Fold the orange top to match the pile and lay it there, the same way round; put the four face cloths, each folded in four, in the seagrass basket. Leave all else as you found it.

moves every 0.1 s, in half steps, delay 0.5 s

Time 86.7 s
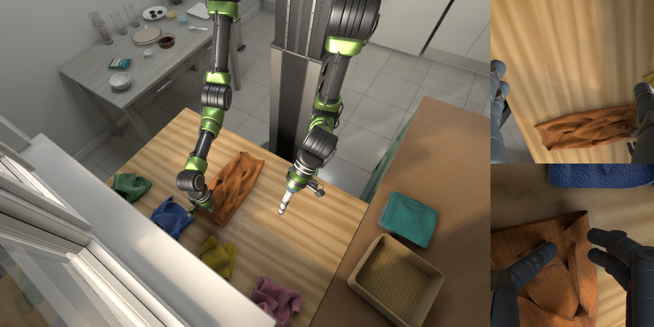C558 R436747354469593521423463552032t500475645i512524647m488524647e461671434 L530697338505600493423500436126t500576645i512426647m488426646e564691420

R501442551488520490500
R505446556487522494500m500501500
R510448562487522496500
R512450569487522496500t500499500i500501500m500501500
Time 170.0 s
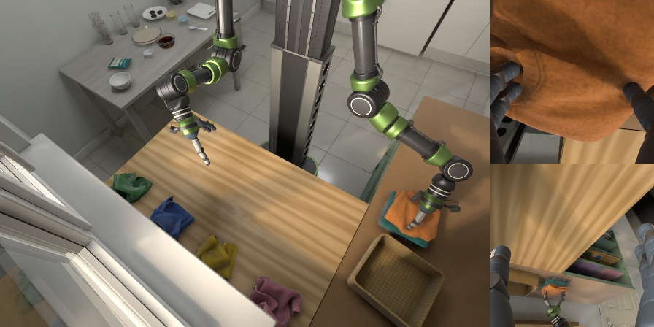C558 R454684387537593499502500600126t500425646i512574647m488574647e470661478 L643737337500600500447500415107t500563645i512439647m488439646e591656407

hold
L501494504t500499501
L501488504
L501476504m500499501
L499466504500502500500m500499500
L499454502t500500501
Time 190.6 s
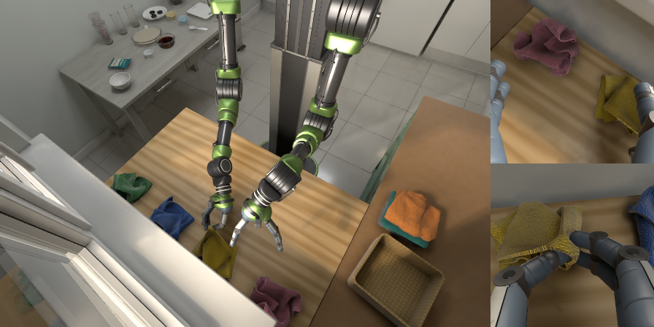C558 R450736327453557433418500557000t500494642i512506644m488506644e472683458 L495702302495576435400499506126t500575645i512426646m488426646e556686409

R505474556506494500500 L502500520508492500500
R505474558506494500500 L505500518508494500500
R505476558506494500500 L505500518508494500500
R505478558506494500500 L505500518510492501500
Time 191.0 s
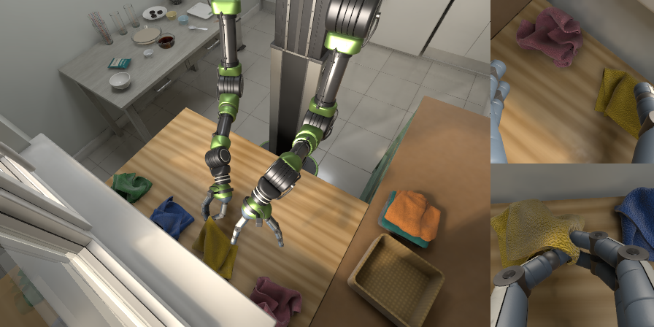C558 R450730335455559433416498555000t500494642i512506644m488506644e472686467 L496702304498580440400498501126t500575645i512426646m488426646e555686409

R507480559506494500500 L505500518510492501500
R507482559506494500500 L503500518510492501500
R505482556506494502500 L503500518510492501500
R505484556506494502500 L503500518509492499500
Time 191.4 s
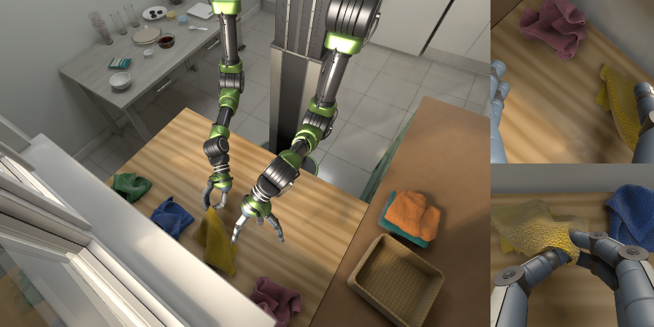C558 R451726344457562434414496551000t500494642i512506644m488506644e473688475 L496703307500583444400498497126t500575645i512426646m488426646e555687409

R505484556506494500500 L505500518511492499500
R505484556506494500500 L505500518510492501500
R507484557504494499500 L505500518510492501500
R507486557504494499500 L505500518508492500500
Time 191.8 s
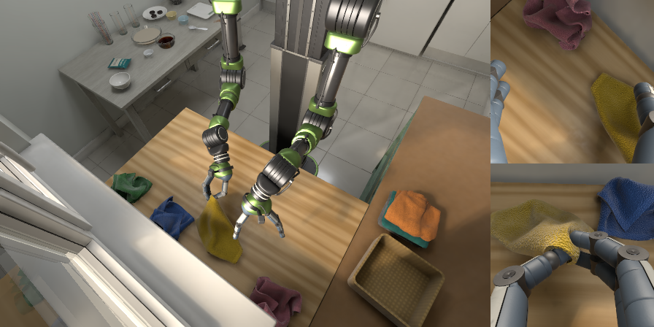C558 R452723353460564435413494548000t500494642i512506644m488506644e474689483 L497703310502586449400497492126t500575645i512426646m488426646e555687409

R507486557504494499500 L505500518508494500500
R507488559506496500500 L505500516508494500500
R509488559506494500500 L503500518510492501500
R509490559506494500500 L503500516510492501500
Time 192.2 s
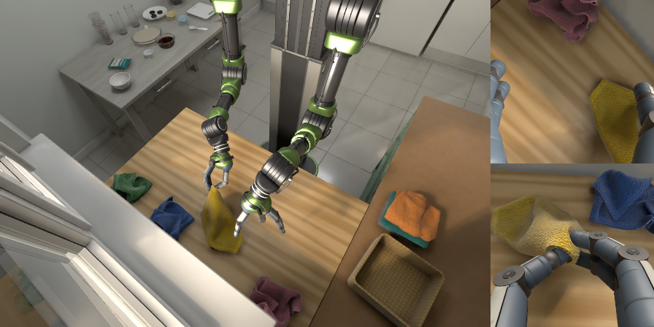C558 R453720362462566436411492545000t500494642i512506644m488506644e476689491 L497703313504589454401498488126t500575645i512426646m488426646e555686409

R507490557 L503500518510492501500
R507492552504496499500 L505500516508494500500
R506494548504496499500 L503500516508494500500
R508494542504496501500 L504500514508494500500
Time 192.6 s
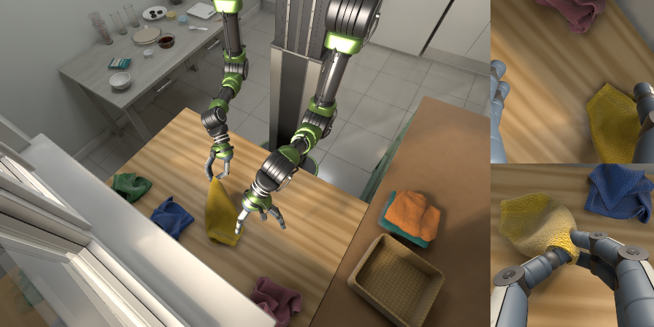C558 R454718372464568436409492541000t500494642i512506644m488506644e477689498 L498704316505591459401498483126t500575645i512426646m488426646e555686409

R507496538504496501500 L502500513506494500500
R506496533 L503500511506494500500
R504498528503496499500 L503500509
R503498524 L504500508504496501500
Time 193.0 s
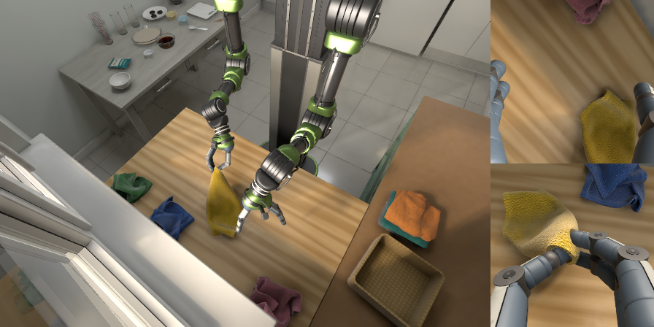C558 R455717381466570437408491538000t500494642i512506644m488506644e480688506 L499704318507593464402499479126t500575645i512426646m488426646e555686409

R502498515
R501498509 L501498504
hold
hold
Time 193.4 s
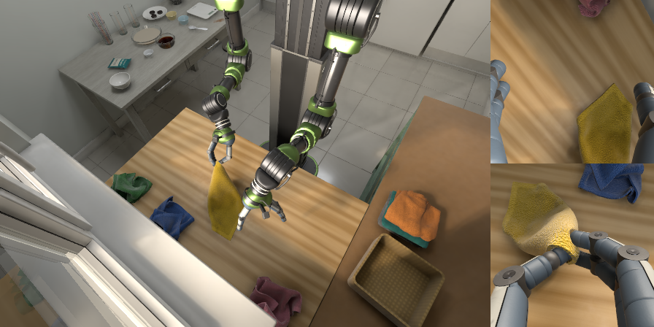C558 R456716387468572438407489536000t500494642i512506644m488506644e481687511 L499704320508595468403500476126t500575645i512426646m488426646e554686409

hold
hold
hold
R502500501
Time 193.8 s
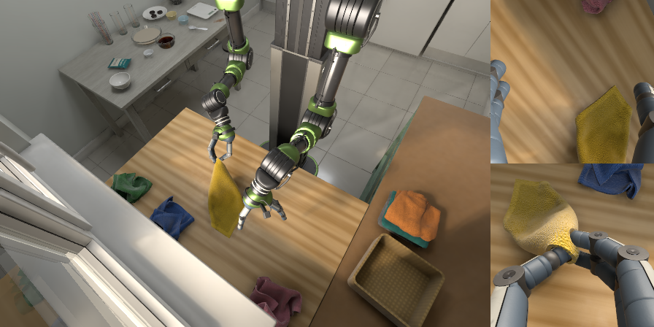C558 R457716390469572438407490535000t500494642i512506644m488506644e482686513 L500704321508595470403500474126t500575645i512426646m488426646e555686409

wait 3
R502494501 L505500510498504499500t500499500i500501500m500501500
R501490496 L511502518494508498500t500498500
R500484494 L518504529492512500500t500495502i500504502m500505502
R500480492 L520506536487514500500t500496500i500504500m500504500
R501476490 L524504543485516500500t500495502i500504502m500504502
R500472487 L525506548484520499500t500489503i500508502m500508502
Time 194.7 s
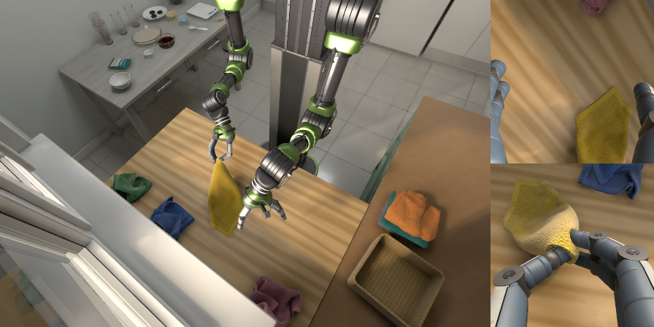C558 R457716390469572438407490535000t500494642i512506644m488506644e482686513 L499704321508595470403500474126t500575645i512426646m488426646e554686409

R498468485 L527508555482524498500t500497499i500503499m500503499
R498466485502500501500 L528510557479526500500i500501498
R499462483 L531510562479528500500t500502497i500500498m500500498
R498460480 L530510564477528499500t500498499i500503499m500503499
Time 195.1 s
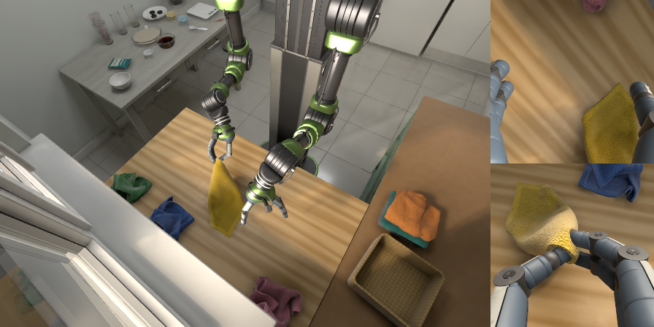C558 R457714389469572438407490535000t500494642i512506644m488506644e482687511 L502705325506593465402499480123t500571646i512430647m488431647e558688414

R498458480 L527508561477530499500t500496500i500505500m500505500
R498458480 L525508560475530499500t500495500i500505500m500505500
R498458480 L522506555477530501500t500495500i500505500m500505500
R498458480 L519508552478530504500t500495500i500505500m500505500
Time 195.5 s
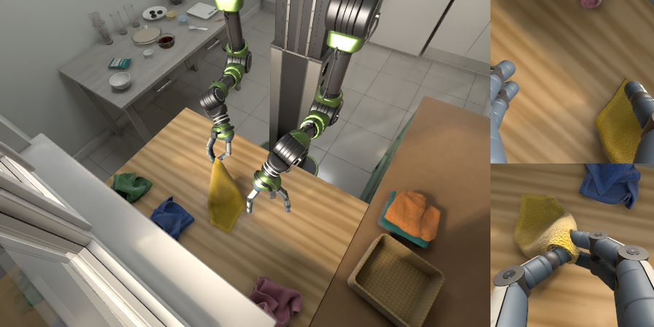C558 R456709386469572438407490535000t500494642i512506644m488506644e481687508 L506707334501589454400498494114t500566646i512434647m488435647e565689426

R498458480 L516506549481532509500t500499500i500501500m500501500
R500458481 L515506547482532511500t500493501i500506501m500506501
R500458479 L513504546483532514500t500497500i500503500m500503500
R500458479497500501500 L511504545483532514500t500495500i500504500m500504500
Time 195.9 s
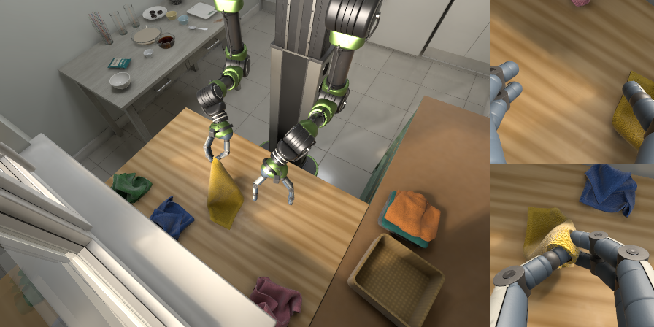C558 R456702383469573439407489535000t500494642i512506644m488506644e479688502 L510708343493582443401499511105t500562646i512439647m488440647e575688441

R498458480 L506504542484528512500t500488500i500509500m500509500
R497462482495500503500 L504502528489520509500t500498500i500501500m500502500
R497472489 Lt500490500i500508500m500508500
Lt500505500i500498500m500497500
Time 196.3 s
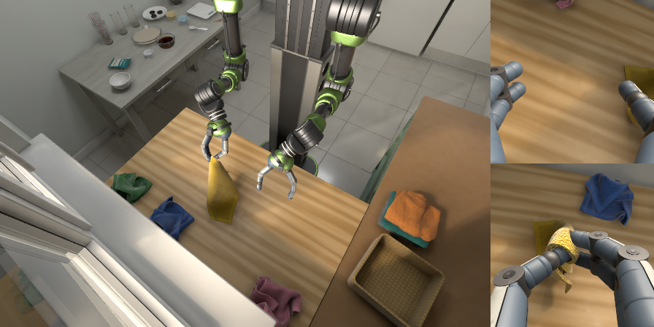C558 R456695379469573439407489535000t500494642i512506644m488506644e477689496 L513709351478575437405497530096t500557646i512443647m488444647e581684455

hold
R500498500498500499500 L499498502
hold
hold
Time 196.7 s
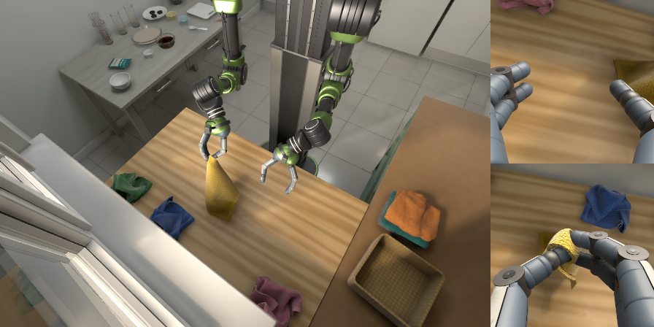C558 R455689376468571438407489535000t500494642i512506644m488506644e475689490 L513709357464567436410494544082t500549646i512449647m488450647e582680465

hold
hold
hold
hold
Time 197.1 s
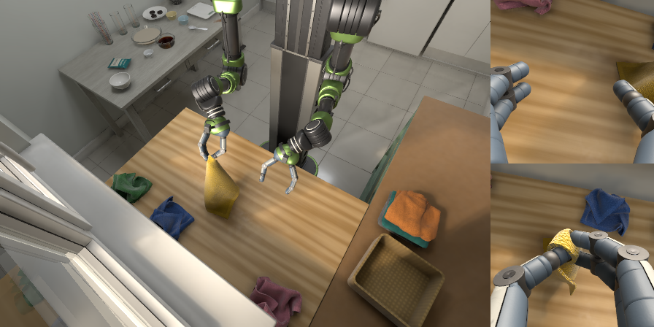C558 R455688375468571437407489535000t500494642i512506644m488506644e475689489 L513709357463567436411493544088t500553646i512448647m488448647e581680466

hold
hold
hold
hold
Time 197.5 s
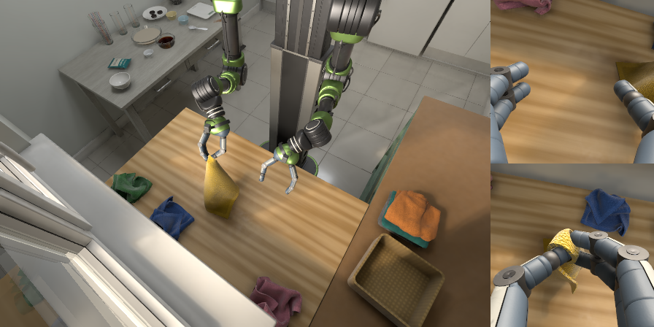C558 R455688375468571437407489535000t500494642i512506644m488506644e475689489 L513709357463567436411494544088t500553646i512448647m488448647e581680465

hold
L496502507t500493500i500508500m500508500
L492504512500502500500t500490500i500511500m500511500
L485508520500504500500t500490500i500511500m500511500
